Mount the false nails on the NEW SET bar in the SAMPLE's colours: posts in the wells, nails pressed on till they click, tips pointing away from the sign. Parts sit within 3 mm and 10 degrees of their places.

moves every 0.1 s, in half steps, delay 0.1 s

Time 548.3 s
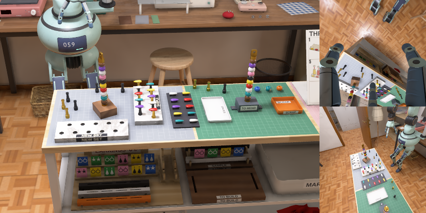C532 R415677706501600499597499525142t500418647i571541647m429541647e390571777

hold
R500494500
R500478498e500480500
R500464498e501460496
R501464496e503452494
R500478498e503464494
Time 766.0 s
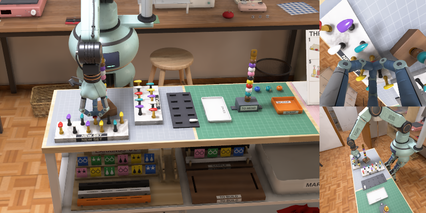C532 R444722589500600500582500558000t500494631i506503632m495503631e439604656

R500490500t500485501i512508500m487507500
R502494500t500484502i514509502m485508502
hold
hold
hold
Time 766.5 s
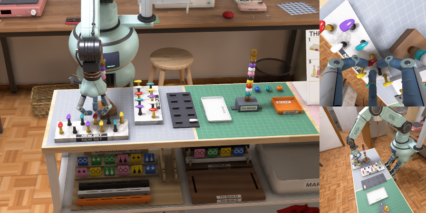C532 R444720589500600500582500558027t500478632i518511632m482510632e440603656

hold
hold
hold
R498484500t500495500i505503500m495503500
R498470502500502500500t500489504i515509509m485509509
R492478504500512500500t500483512i518510513m483510513
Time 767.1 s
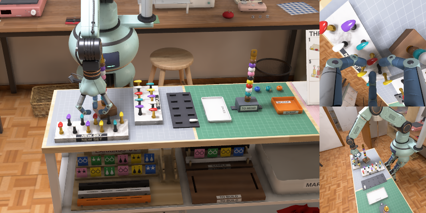C532 R444717589500600500582500557040t500472633i524514635m475514635e439601658

R486498504502524502500t500483513i515509512m485509512
R480506504502534502500
R478506504500540500500
R482506504500536500500
R486506504500528500500
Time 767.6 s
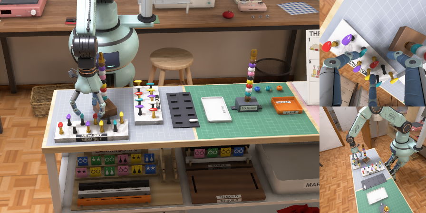C532 R439717591500600501595500530075t500456647i539523647m460523647e437600658

R490504502500520500500t500498500
R492502502500514500500
R494502502500508500500t500499500
R494502502500504500500
hold
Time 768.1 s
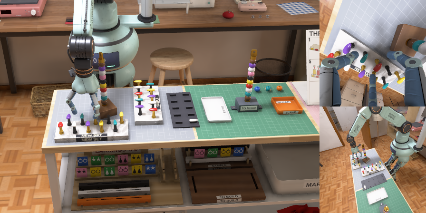C532 R437718591500600500598500518076t500454647i539523647m460523647e436600658

hold
hold
R500508500
R502514500
R502514500
R500512500
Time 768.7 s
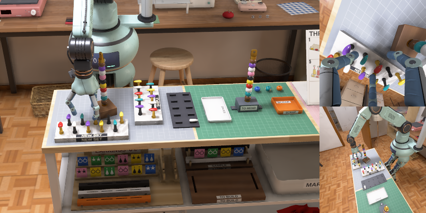C532 R437720591500600501598500518076t500454646i539523647m460523647e436602657

R500506502
R500502504
R500500506
hold
R498500504
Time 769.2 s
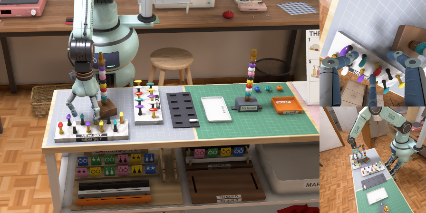C532 R437721592500600500598500518076t500454646i539523647m460523647e436602657

hold
R500494500
R500488498
R500490498
R500494498
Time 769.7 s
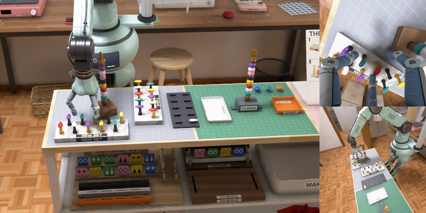C532 R436719592500600500598500518076t500454646i539523647m460523647e436601658

hold
hold
hold
R500500494500496500500t500508494i490494488m510494488
R502498486500490500500t500512489
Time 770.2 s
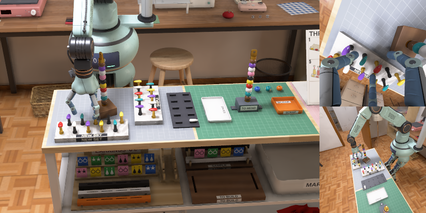C532 R437719591500600500598500519070t500456645i537522645m463521645e436601658

R504500486500488500500t500513487i490494488m511494488
R506500490500488500500t500511491i491494494m510495494
R506502492500484500500i490494497m510494497
R508504492500482500500t500504499i491495499m506497499
R510504494500482500500t500503500i495497500m504497500
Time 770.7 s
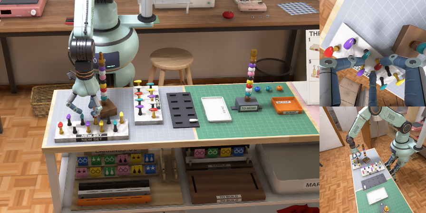C532 R438719588500600501594500533034t500473633i521512633m479512632e437603656

R510504494500480500500t500505500i497498500m504498500
R508506496498482500500t500507500m503498500
R508506498498484500500t500507497i493496496m506496496
R508504498500486500500t500503500i499500500m501499500
R508504498500488500500t500505497i491495495m509495495
